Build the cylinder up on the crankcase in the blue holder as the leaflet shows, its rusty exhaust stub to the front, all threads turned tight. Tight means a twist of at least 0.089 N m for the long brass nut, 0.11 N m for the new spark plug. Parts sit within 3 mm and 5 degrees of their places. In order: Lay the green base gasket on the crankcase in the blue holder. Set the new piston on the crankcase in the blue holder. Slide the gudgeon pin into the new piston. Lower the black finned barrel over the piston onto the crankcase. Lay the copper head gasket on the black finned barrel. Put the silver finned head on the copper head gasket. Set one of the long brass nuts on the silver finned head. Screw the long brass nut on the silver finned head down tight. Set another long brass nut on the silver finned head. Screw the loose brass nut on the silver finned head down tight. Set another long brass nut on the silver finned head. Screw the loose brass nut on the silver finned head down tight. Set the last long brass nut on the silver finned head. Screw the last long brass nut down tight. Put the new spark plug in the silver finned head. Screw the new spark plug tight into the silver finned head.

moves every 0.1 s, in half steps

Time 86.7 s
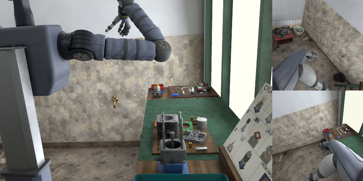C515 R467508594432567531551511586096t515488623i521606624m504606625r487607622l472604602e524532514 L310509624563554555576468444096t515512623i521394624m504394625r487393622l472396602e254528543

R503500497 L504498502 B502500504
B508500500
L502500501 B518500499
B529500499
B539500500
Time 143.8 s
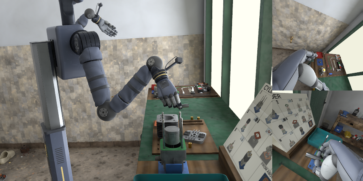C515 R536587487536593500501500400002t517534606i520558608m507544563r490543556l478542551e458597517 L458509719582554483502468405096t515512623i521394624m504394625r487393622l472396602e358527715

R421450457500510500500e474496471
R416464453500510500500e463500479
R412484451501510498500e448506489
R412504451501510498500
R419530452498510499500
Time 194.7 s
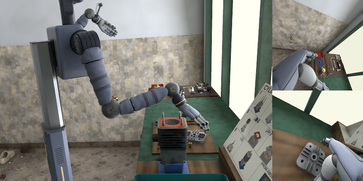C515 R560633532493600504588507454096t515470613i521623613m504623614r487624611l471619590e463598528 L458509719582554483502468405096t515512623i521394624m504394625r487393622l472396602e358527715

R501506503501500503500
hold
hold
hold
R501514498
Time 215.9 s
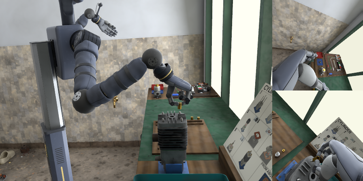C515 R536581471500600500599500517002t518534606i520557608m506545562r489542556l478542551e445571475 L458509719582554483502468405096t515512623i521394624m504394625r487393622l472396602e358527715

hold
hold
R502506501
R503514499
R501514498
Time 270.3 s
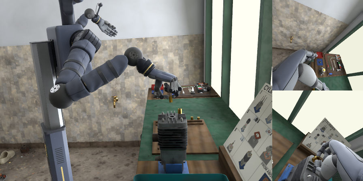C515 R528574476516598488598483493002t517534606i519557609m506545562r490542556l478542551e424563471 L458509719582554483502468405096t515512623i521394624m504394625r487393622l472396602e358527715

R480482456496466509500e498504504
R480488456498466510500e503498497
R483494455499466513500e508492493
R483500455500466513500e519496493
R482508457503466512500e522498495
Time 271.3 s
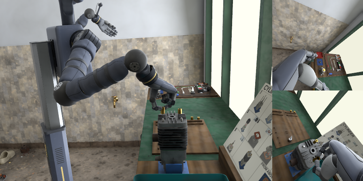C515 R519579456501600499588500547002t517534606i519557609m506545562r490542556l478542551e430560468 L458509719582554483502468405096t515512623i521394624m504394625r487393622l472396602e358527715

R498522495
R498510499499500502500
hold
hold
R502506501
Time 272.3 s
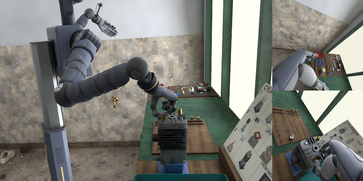C515 R519585456500600500588500547002t518534606i519557609m506545562r490542556l478542551e430562469 L458509719582554483502468405096t515512623i521394624m504394625r487393622l472396602e358527715

hold
hold
hold
R500502500500542500500t502509496i502490494r500501499
R498502499500586500500
R496502500500604500500
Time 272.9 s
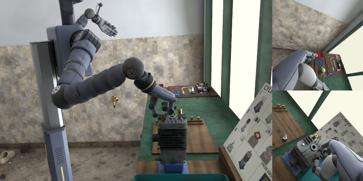C515 R519585455500600500598500518003t518533607i520557608m506545562r490543556l478542551e426565471 L458509719582554483502468405096t515512623i521394624m504394625r487393622l472396602e358527715

R497502503500606500500i500490494
R497502503500606500500
R498502504500604500500
R498500504500604500500
R498500504500606500500
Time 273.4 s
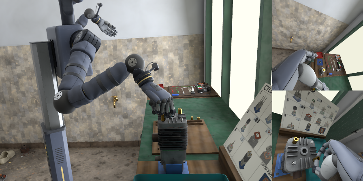C515 R518585455500600501570500429003t519533607i518557609m506545562r490543556l478542551e427571476 L458509719582554483502468405096t515512623i521394624m504394625r487393622l472396602e358527715

R500500504499606502500
R500500504499602502500e583500496
R501500503498578499500e548440454
R501500503497554501500e516386422
R501500503499542502500e517374429
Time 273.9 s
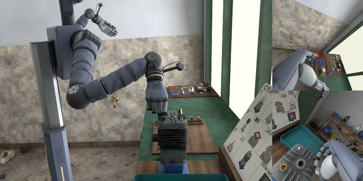C515 R517585456501600499499499400003t519533607i518557609m506545562r490543556l478542551e441561468 L458509719582554483502468405096t515512623i521394624m504394625r487393622l472396602e358527715

R501500503502540501500e528388449 Le503504499
R501500503502540501500e533408467
R503500503501528503500e525444483
hold
R504500502500502500500
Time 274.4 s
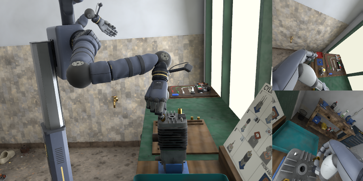C515 R517585456499600500471500404003t519534607i518557609m506545562r490543556l478542551e447542460 L458509719582554483502468405096t515512623i521394624m504394625r487393622l472396602e358527715

hold
Rt500508496i502491494
R504500502500498500500t500504499i501496498
R504502502501494498500t500499500i500501500
R502502501501462498500t500498500e465520504
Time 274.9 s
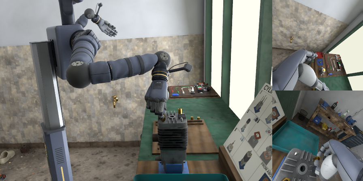C515 R517586456500600500475500403004t519533607i518559609m506545562r490543556l478542551e447542460 L458509719582554483502468405096t515512623i521394624m504394625r487393622l472396602e358527715

R503502499500420500500t501496501i500502500e429554516
R501500498500398500500t500495500i499503499e409580531
R501498498500392500500i499506499m500499504r500499502l500499501e408572537
R501500498498392499500t499499499m500498507r500498506l501498505
R501500498499390497500t499501500i500502500m500499509r500499504l500499504
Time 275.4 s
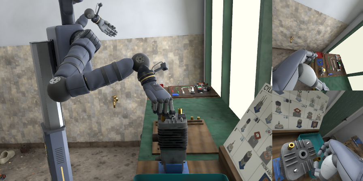C515 R518586456499600500565501424011t518529606i517565608m506543568r490541559l479540554e426555466 L457509719582554483502468405096t515512623i521394624m504394625r487393622l472396602e358527715

R501500498501392498500r500498504l500499503
R502500496501398498500m500500504r500499505l500500502
R503500497499402497500m500500503
R503498497501408498500l501500502e506498496
R503498497501410498500r500500502e537538506
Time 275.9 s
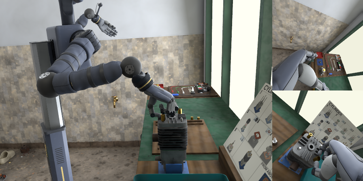C515 R518586455499600500600501505009t518530607i518565608m506543574r490540565l479540557e417551466 L458509719582554483502468405096t515512623i521394624m504394625r487393622l472396602e358527715

R504500500501404498500l500500502e569564514
R504500502500394500500e590544506
R503500503500388500500
R501500503500388500500
R501500503500388500500l501499501
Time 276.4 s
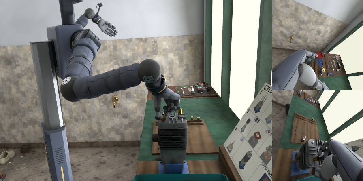C515 R519586456500600500549500587009t518530607i518565608m506543574r490540566l478540559e438555465 L458509719582554483502468405096t515512623i521394624m504394625r487393622l472396602e358527715

R501500503500388500500e585434477
R501500503500390500500
R499500502498390499500
R499498502498390499500e568430496
R497498501500392500500e557410495
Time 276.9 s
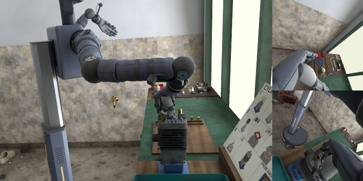C515 R519586457500600500450500586009t518530607i518565608m506543574r490540566l479539560e460538461 L458509719582554483502468405096t515512623i521394624m504394625r487393622l472396602e358527715

R497500503501426503500
R498502504502470501500
R500500500e503492499
hold
hold
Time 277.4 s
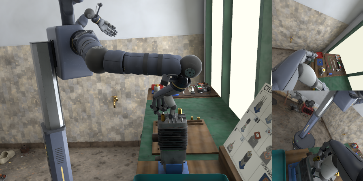C515 R519586457500600501431499572009t518530607i518565608m506543574r490540566l479539560e465530461 L458509719582554483502468405096t515512623i521394624m504394625r487393622l472396602e358527715

Rt500502500i500497500
Rt500505500i501495500
Ri501495500
Ri501494500
Rt499498500i500495500
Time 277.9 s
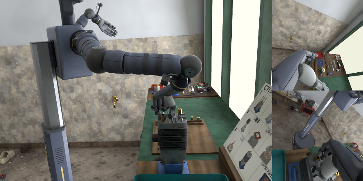C515 R519586457500600501431499573003t518534607i519559609m506543574r490540566l479539560e465530461 L458509719582554483502468405096t515512623i521394624m504394625r487393622l472396602e358527715

Rt500498499i500498499
Rt501503498i501496497m500500498r500501498l500500498
Rt501507496i501493495m500500497r500500497l500500497
R501500498500504500500t501508496i502492495m500500497r500500497
R502500496498538499500t501508496i502490495m500500497r500500497l501501497e483530499
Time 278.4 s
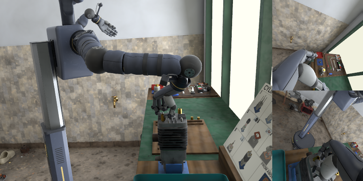C515 R519586457500600500435500576001t518534605i519558608m506543571r490540563l479539557e465530461 L458509719582554483502468405096t515512623i521394624m504394625r487393622l472396602e358527715

R502500496498582499500m500500497r500500497e460556497
R502500496500606500500t500507497m500500497r500500497l501501498
R500502496500610500500m500500497r500500497l500500498
R500502496500612500500m500500497l500500498
R500500496500612500500t501508496m500500497r500501497l500500498e412566515
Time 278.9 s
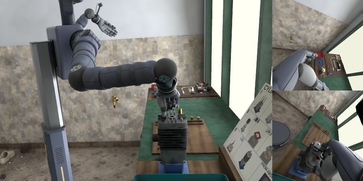C515 R519586456499600500526500596001t517534606i520558608m507543566r491540559l479540553e448545461 L458509719582554483502468405096t515512623i521394624m504394625r487393622l472396602e358527715

R499500497501612498500
R497500497501612498500m500501498l500501499e421582539
R496502498500612500500m500501498r499501499l500501499
R498502499500614500500
R497502501498612499500e442540535
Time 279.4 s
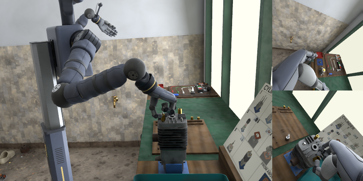C515 R519586455500600500597500525002t517534606i520558608m507544563r490541557l479541552e428562469 L458509719582554483502468405096t515512623i521394624m504394625r487393622l472396602e358527715

R497502503498612499500m500501499r500501499l500501499
R497502503500612500500
R498502504500612500500e510530522
R498502504500608500500 Le504508502
R500500504499604502500
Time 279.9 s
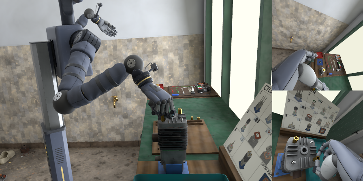C515 R517586455501600501572500430002t517534606i520558608m506545562r490542556l478542551e425571476 L457509719582554483502468405096t515512623i521394624m504394625r487393622l472396602e358527715

R502502505499606502500e567504493
R502502505499608502500
R502500505499592502500e575486486
R504500502499564502500e541430448
R504500502499546502500e516386426
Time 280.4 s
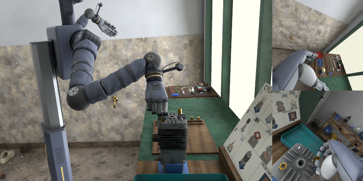C515 R517586456501600500500500400002t517534606i519558608m506545562r490542556l478542551e441566471 L458509719582554483502468405096t515512623i521394624m504394625r487393622l472396602e359527715

R504500502499540502500e521380435
R504500502501540503500e532394453
R504500502501538503500e534414469
R504500502502524501500e525446485
hold
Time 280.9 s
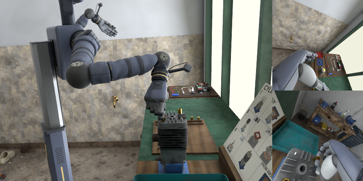C515 R517586456501600500471500404002t517534606i519558608m506545562r490542556l478542551e447542460 L458509719582554483502468405096t515512623i521394624m504394625r487393622l472396602e358527715

Rt503508496r500501500
hold
Rt502506498i500492496
R506500501499498502500t500502499i500497499
R504500500499488502500t499499500i500501500r500499500
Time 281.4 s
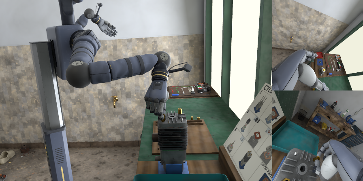C515 R517586456500600500472500404003t517534606i518558609m506545562r490543556l478542551e447542460 L457509719582554483502468405096t515512623i521394624m504394625r487393622l472396602e358527715

R504500500502450501500t499498500i501502500e459534508
R503502499502410501500t500496500i501503499e421572523
R501500498500394500500t500495500i500504499e406584537
R499498497498392499500t500498500i499505499m500499505r500499504l500498504e409558536
R498500499498392499500t501500500i499503500m500498507l500499503
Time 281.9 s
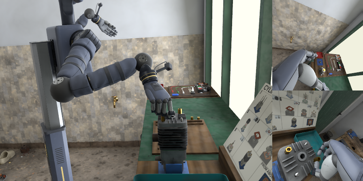C515 R518586456500600500553501415010t517529606i519564608m507544565r490541558l478541553e429556466 L457509719582554483502468405096t515512623i521394624m504394625r487393622l472396602e358527715

R500502500500390500500i499501500m500498507r500499507l501498506
R503500499500394500500m500500506l500499503
R503500497501400498500m500500505r500499504l500500503
R503500497501404498500r500500502l500500502
R503500499501408498500r500500502e514506498
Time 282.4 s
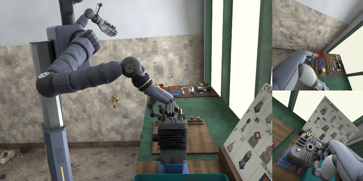C515 R518586455499600499600501494009t518530606i518565608m506543574r490540565l478540558e417550466 L458509719582554483502468405096t515512623i521394624m504394625r487393622l472396602e358527715

R503498499501408498500e547548508
R504500502502400501500l500500501e580564512
R505500504500392500500e593528498
R503500503500388500500
R502500501500388500500
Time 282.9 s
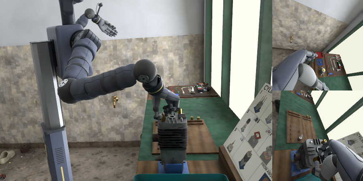C515 R519586456500600500561500579009t518530606i518565608m506543574r490540566l478539559e435557466 L458509719582554483502468405096t515512623i521394624m504394625r487393622l472396602e358527715

R501500503500388500500e585438473
R500498504500390500500
R499500502499390502500
R499500502500388500500e579438494
R499498502500388500500e566420495
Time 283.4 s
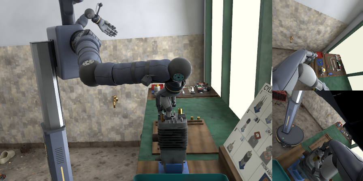C515 R519586457500600500462500593009t518530606i518565608m506543574r490540566l478540559e458541461 L458509719582554483502468405096t515512623i521394624m504394625r487393622l472396602e358527715

R497498501500400500500e552420497
R497500503500440500500
hold
R500500500
hold
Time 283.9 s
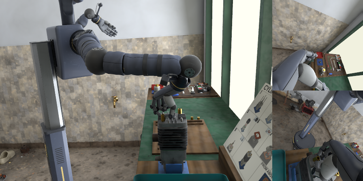C515 R519586457500600500431500573009t518530606i518565608m506543574r490540566l478540559e465531461 L458509719582554483502468405096t515512623i521394624m504394625r487393622l472396602e358527715

hold
Ri500499500
R500500500t500505500i500495500
hold
Ri501495500
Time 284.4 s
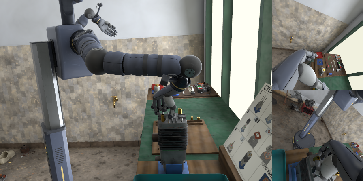C515 R519586457500600500431500573003t518534606i518560608m507543574r490540566l478540559e465531461 L458509719582554483502468405096t515512623i521394624m504394625r487393622l472396602e358527715

Rt500498500i501495500
Rt500497500i500497500
Rt500501499i500497498r500500499l501500500
Rt501506498i501494496m500500497r500500497l501500498
Rt501509496i502492495
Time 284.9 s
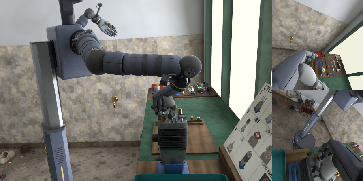C515 R519586457500600500431500573002t518534606i518558608m507543572r490540564l479540558e465531461 L458509719582554483502468405096t515512623i521394624m504394625r487393622l472396602e358527715

Rm500500497r500500497l501500497
Rt501508496i502490495m500500497r500500497
R501500498500528500500m500500497l500500498
R502500496500574500500m500500497r500500497l500500498
R502500496500602500500m500500497l500500498
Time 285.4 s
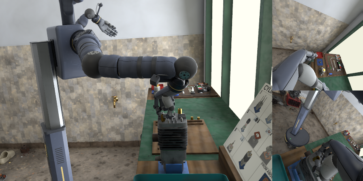C515 R519586457500600500452500588001t518534606i519558608m507543568r491540561l479540555e461534460 L458509719582554483502468405096t515512623i521394624m504394625r487393622l472396602e358527715

R500500496500610500500m500500497r500500497l500501498e426564499
R500500496500612500500
R499502497498612499500m500501497r499501498l500501498
R497500497498612499500e412576524
R496500498501612498500e421586539
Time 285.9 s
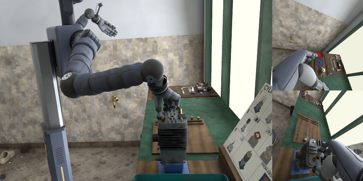C515 R519586456499600500561500580002t518534606i519558608m507544563r490541557l478541552e439552463 L458509719582554483502468405096t515512623i521394624m504394625r487393622l472396602e358527715

R498502499501612498500m500501499r500501499l500501499e431580545
R497502501498610499500
R497502501497610501500
R497502501499612502500r500502499e457536531
R497502503500612500500
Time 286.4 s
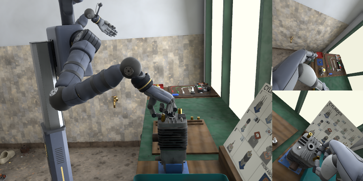C515 R518586455500600501599500487002t518534606i519558608m507545563r490543556l478542551e424566473 L458509719582554483502468405096t515512623i521394624m504394625r487393622l472396602e358527715

R498502504498610499500
R498502504497610501500
R500500504499608502500
R502502505499608502500e567510498
R502502505499610502500
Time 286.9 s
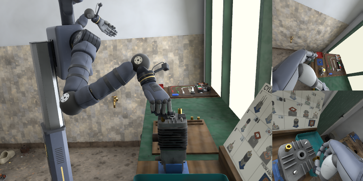C515 R517586455501600500541500409002t517534606i519558608m507545563r490543556l478542551e432573476 L457509719582554483502468405096t515512623i521394624m504394625r487393622l472396602e358527715

R502500505499596502500e578490487
R504500502499568502500e540436450
R504500502499546502500e517384424
R504500502499540502500e521372430 Le505504504
R504500502501540503500e532388449
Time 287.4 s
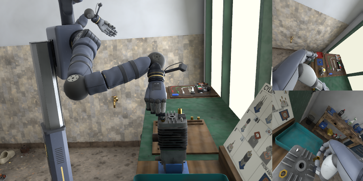C515 R517586456501600500485500401002t517534606i519558608m507545563r490543556l478542551e442554464 L457509719582554483502468405096t515512623i521394624m504394625r487393622l472396602e358527715

R504500502501538503500e536410468
R504500502501524503500
hold
hold
R504500500501496503500t502506497i501493496
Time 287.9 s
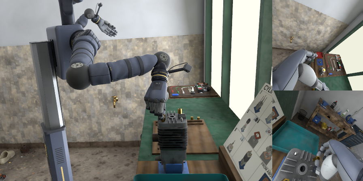C515 R517586456501600500471500404002t517534606i519558608m507545563r490543556l478542551e447543460 L457509719582554483502468405096t515512623i521394624m504394625r487393622l472396602e358527715

R504500500501488503500t501502499i500497499
R504500500500450500500t500499500i500501500e460524506
R504500500500410500500t500497500i500502500e421558519
R501500498499392502500t500496501i500503499e403566529
R499502497499388502500t500495500i500504499
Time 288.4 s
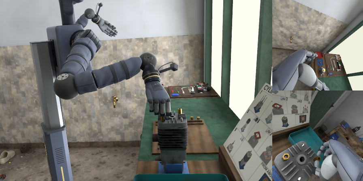C515 R518586456500600501536501407007t517531606i519561608m507545563r490543556l478542551e433552464 L458509719582555483502468405096t515512623i521394624m504394625r487393622l472396602e358527715

R501500498500388500500t500498500
R501500498500390500500i499503500m500499504r500499502l500499501e422478508
R503500499501396498500m500499506r500498506l501498505
R503500499501402498500m500500506r500499504l500499504
R503500499501408498500i499500500m500500506r500497504l501498504e491494500
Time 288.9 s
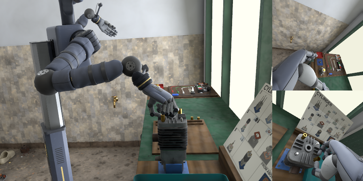C515 R518586455499600500597501477010t517529606i518565608m507544569r490541560l478540555e416548465 L458509719582554483502468405096t515512623i521394624m504394625r487393622l472396602e358527715

R503500499501414498500m500499505r500498504l501498503e518536508
R503500499501416498500m500499504l501499503e544562514
R504502502500406500500e575566514
R503500503499394502500r500500502l500500501e591536502
R503500503500388500500l500500501
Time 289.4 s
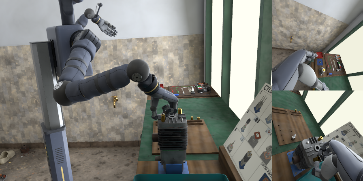C515 R519586456500600500579500561010t517529606i518565608m507543574r490539565l479539558e430560468 L458509719582554483502468405096t515512623i521394624m504394625r487393622l472396602e359527715

R501500503500388500500r500501501l500500501
R501500503498388499500r500501501e583440472
R501500503498388499500
R499500502499390502500e585436486
R499498502499390502500
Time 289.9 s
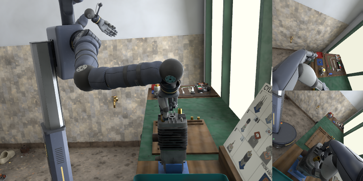C515 R519586456500600500487500599010t517529606i518565608m507543574r490540566l479539559e453546462 L458509719582554483502468405096t515512623i521394624m504394625r487393622l472396602e358527715

R499498502500390500500e571426495
R499500502500394500500e554414496
R497502503500430500500
hold
hold
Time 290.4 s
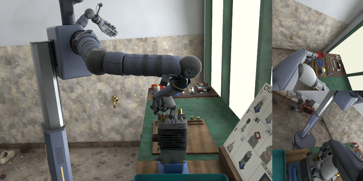C515 R519586457500600500431500573010t517529606i518565608m507543574r490540566l479539559e464531461 L458509719582554483502468405096t515512623i521394624m504394625r487393622l472396602e358527715

R501500498500500500500
R501500498
Rt500503501i500496500
Rt500505501i500495500
Rt500504500i501495500
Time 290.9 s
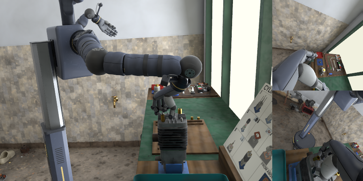C515 R519586457500600500431500573004t517533607i518561608m507543574r490540566l479539559e465531461 L458509719582554483502468405096t515512623i521394624m504394625r487393622l472396602e358527715

Rt500503500i501495500
Rt500498500i501495500
Rt500499499i500498499
Rt501503497i501496496m500500498r500500498l500501499
Rt501507496i501493495m500500497r500500497l501500497
R501500498500506500500t501507496i501492495m500500497l501500497
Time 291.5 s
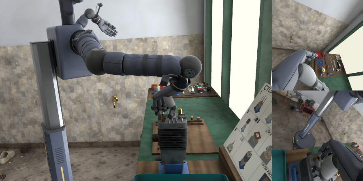C515 R519586457500600500432500573002t518534605i518558607m507543571r490540564l479539557e465531461 L458509719582554483502468405096t515512623i521394624m504394625r487393622l472396602e358527715

R502498496500542500500t501508497i502490496m500500497r500500497l501500497
R502500496500584500500m500500497r500500497
R502500496501608498500i502490495m500500497l500500498
R500500496500612500500m500500497r500500497l500500498
R500502496500612500500m500500497l500501498e413570509
